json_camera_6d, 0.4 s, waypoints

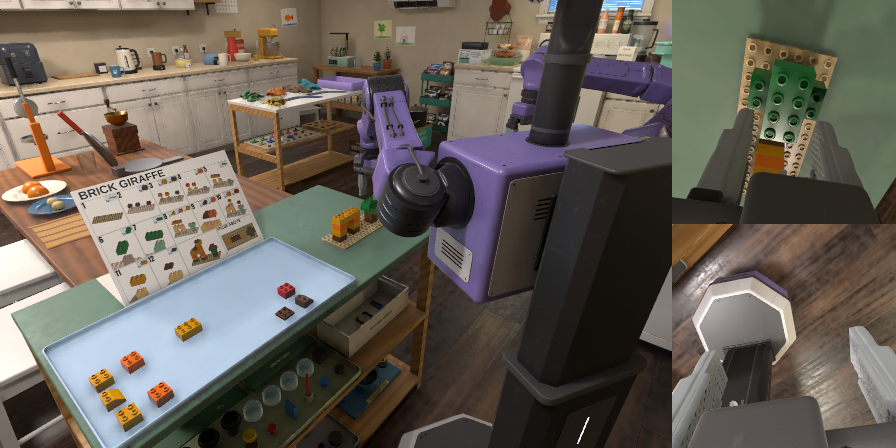R 507 -201 1078, 1 89 46, 94 -17 29, 94. L 108 -98 1283, 1 89 46, 78 29 -56, 44. Base. Camera 618, -2 -89 -46
{"right": {"position": [0.507, -0.201, 1.078], "rotation": [-0.335, -0.430, 0.838, 0.942, -0.167, 0.290], "gripper": 0.094}, "left": {"position": [0.108, -0.098, 1.283], "rotation": [0.631, -0.364, 0.685, 0.775, 0.287, -0.563], "gripper": 0.044}, "base": [0.000, 0.000, 0.000]}

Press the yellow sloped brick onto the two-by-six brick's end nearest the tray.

{"right": {"position": [0.506, -0.201, 1.078], "rotation": [-0.335, -0.431, 0.838, 0.942, -0.167, 0.290], "gripper": 0.094}, "left": {"position": [0.020, -0.053, 1.175], "rotation": [0.174, -0.457, 0.872, 0.985, 0.067, -0.161], "gripper": 0.045}, "base": [0.000, 0.000, 0.000]}
